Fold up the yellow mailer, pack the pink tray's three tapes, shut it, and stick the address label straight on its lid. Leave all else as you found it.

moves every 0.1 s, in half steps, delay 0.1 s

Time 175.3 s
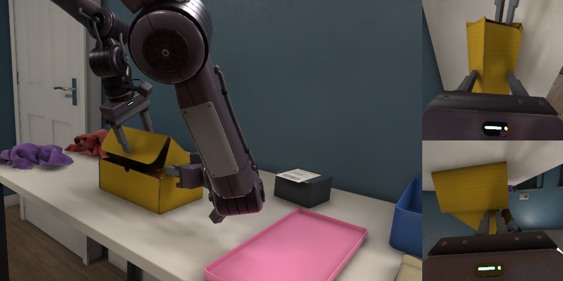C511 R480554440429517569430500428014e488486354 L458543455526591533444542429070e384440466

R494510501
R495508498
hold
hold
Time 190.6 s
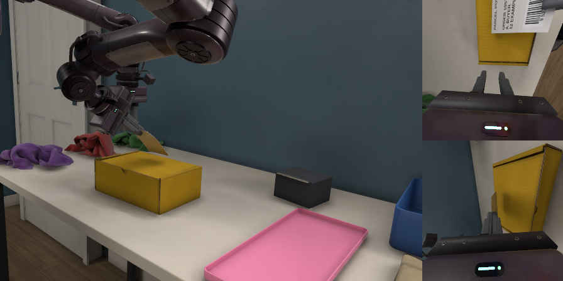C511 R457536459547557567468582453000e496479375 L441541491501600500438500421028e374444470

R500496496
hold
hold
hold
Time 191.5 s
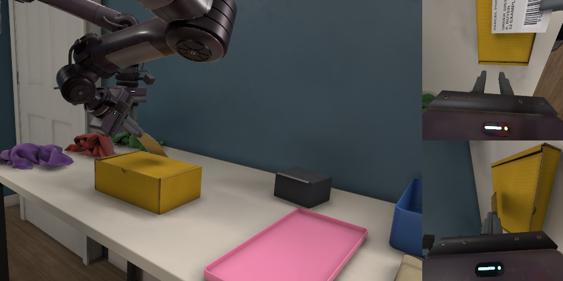C511 R457538459547557567468582453000e496478376 L440541491501600500438500421028e374444470

R501526497
R501530497 L504500491
R498530496 L528502471
R499532494 L555506448501498502500
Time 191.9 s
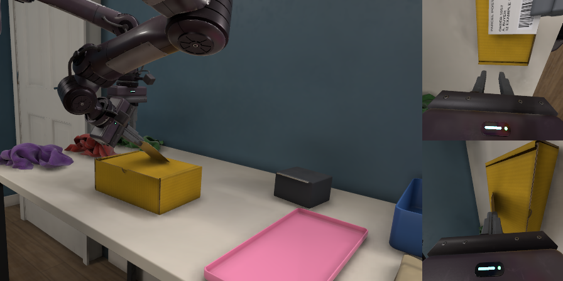C511 R457544460547557567467582453000e495476378 L441541490501600500438500421028e374444470

R497532490 L567508438501496502500
R496532488 L568510435500496500500
R495530489 L565514437500496500500
R494526492 L558522442
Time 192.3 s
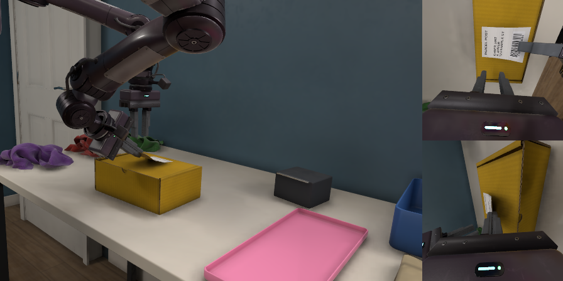C511 R456552458547557567467582453000e492475381 L456544477500600500440500420028e389448466

R497514495 L540548460500496500500
R498504496 L522568476
L506554490
L501528497
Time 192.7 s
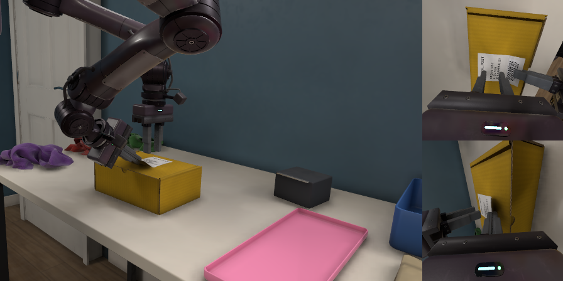C511 R456555458547557567467582453000e491475382 L464553470499600499442499418028e396454462

L497516499
L498514496e510504493
L498510496
hold
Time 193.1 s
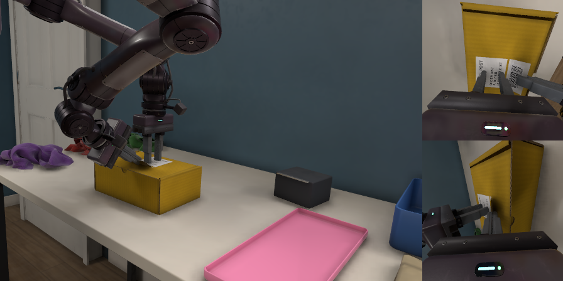C511 R456555458547558567467582453000e491475382 L464558469500600500442500418028e398456461

L498508496500500500500
hold
hold
R499494498
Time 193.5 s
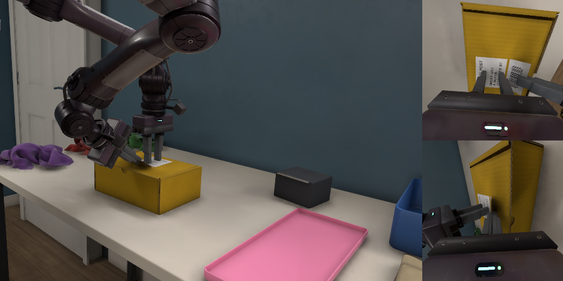C511 R456555458547558567467582453000e491475382 L464558469500600501442501418028e397456461

R499492498500500500512
hold
hold
R498492496 L498508496
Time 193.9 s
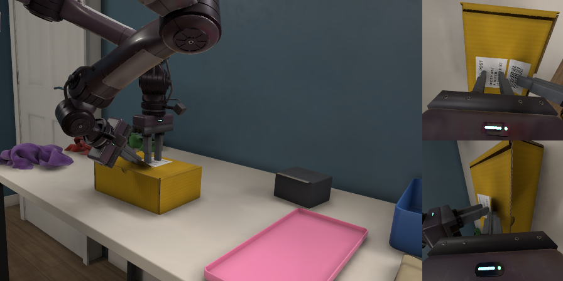C511 R456555458546558567466581452000e491475381 L464558470500600501442501418028e397456461

hold
hold
R496496493
R488484479
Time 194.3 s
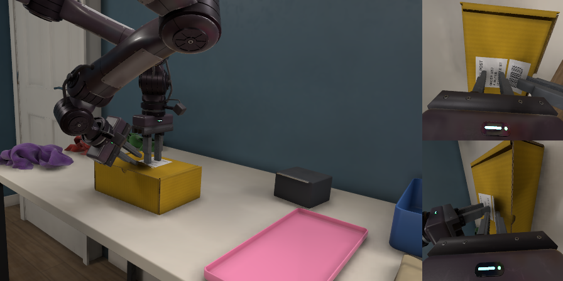C511 R456554458547558567467582453012e491475381 L464558469500600501442501418028e398456461

R482470460 L498504496
R516470443 L498494496
R556478432 L497480495
R579480430 L490470485
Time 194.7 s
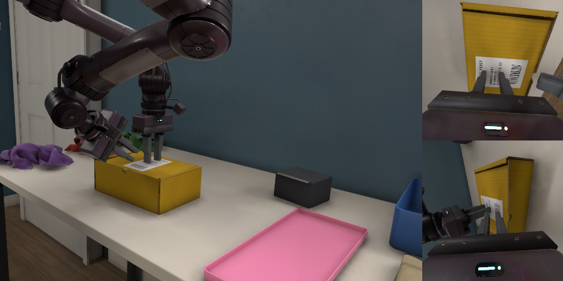C511 R457549448546558567467582453012e496478376 L464557469500600500442500418028e397456461

R582476430500500500540 L480472470
R579474434499500498540e560426459 L473486464
R579476438499502498540e549412469 L473500464
R582476439500502500540e535390480 L482514478
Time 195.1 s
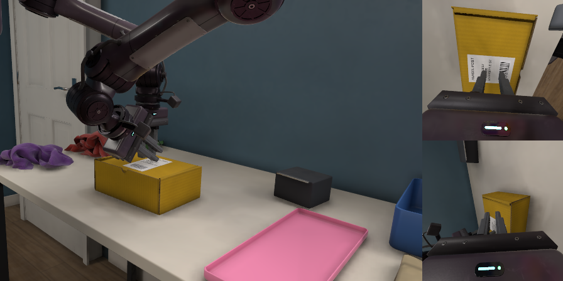C511 R475544434546558567467582453012e510465366 L460553463500600500442500418028e393454464

R577478444500500500540e516378492 L493522490
R547486465500500500540e504420500 L496526497
R516494488500502500534e498476501 L499522498
Re501504502 L497514499
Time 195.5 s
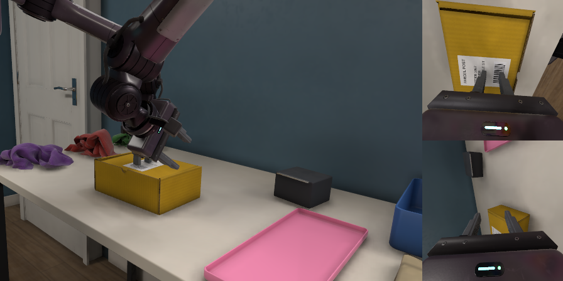C511 R488540424546557567467582453062e515442364 L458558461500600500442500418028e392456464

R497500499499500498500
hold
hold
hold
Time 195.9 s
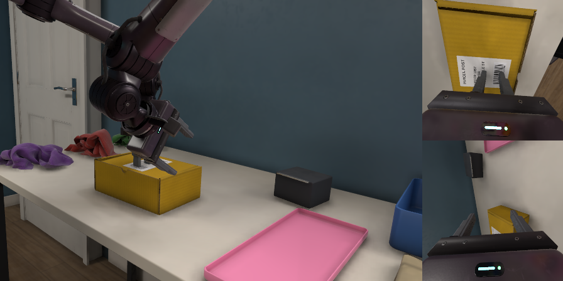C511 R488540424547557567467582453080e515443364 L458558461500600500442501418028e392457463

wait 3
R498500501
hold
R498498501
hold
hold
L497466499498500501540
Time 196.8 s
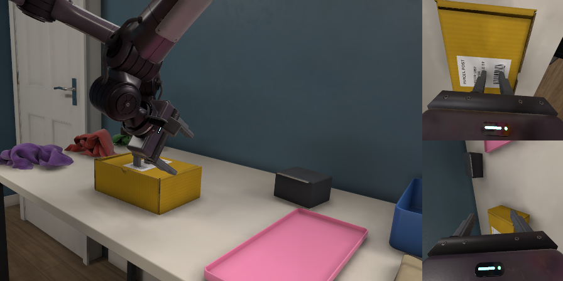C511 R488540425547557567467582453080e515443364 L458558461500600500442501418028e392457464

L494428501498500501540
R497498499 L478412509500500500540e470450517
L453424514500500500540e458436519
L434446524500500500532e441448520
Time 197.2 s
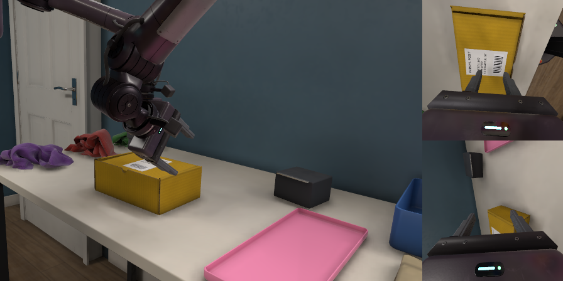C511 R488541425547558567467582453080e515444364 L454543464500600500442500418062e385446467

L421466530e430474517
Re499498503 L414480534e422486514
L417480535e420486511
L417480535e422488505
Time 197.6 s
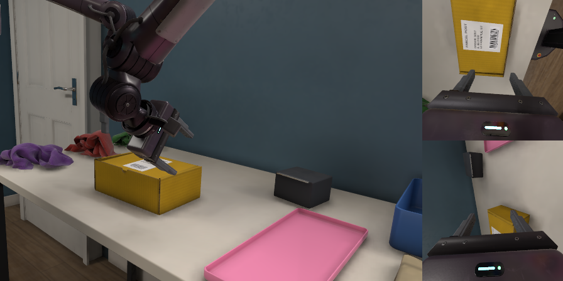C511 R487540425547557567467582453080e515443364 L436537471500600500442500418080e367441470

L421482530e427494501
L451486518e459492498
hold
hold
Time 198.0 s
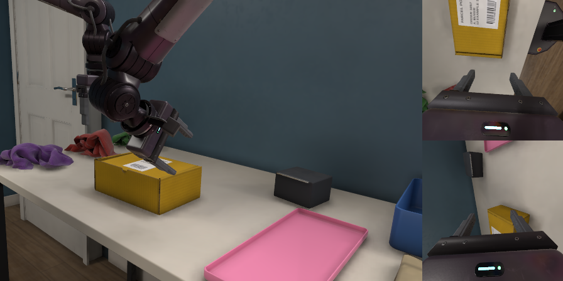C511 R487540425547557567467582453080e515444364 L425534476500600500442500418080e356439470

hold
hold
hold
hold
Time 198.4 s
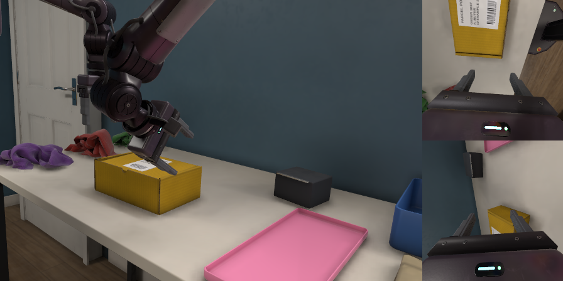C511 R488540425547558567467582453080e515444364 L425534476500600500442500418080e356439470

hold
hold
L501498497
hold
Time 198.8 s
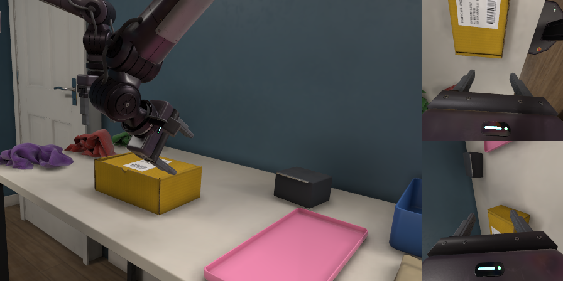C511 R487540425547558567467582453080e515444364 L425534476500600500442500418080e356439470

hold
hold
hold
hold
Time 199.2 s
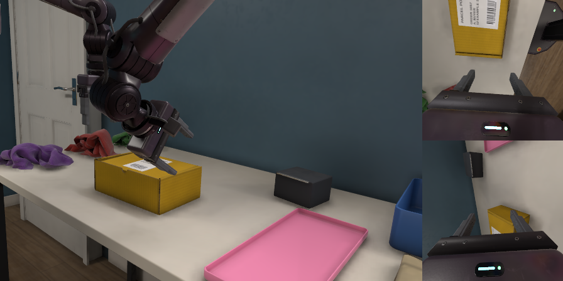C511 R487540425547558567467582453080e515444364 L425534475500600500442500418080e357439470

done
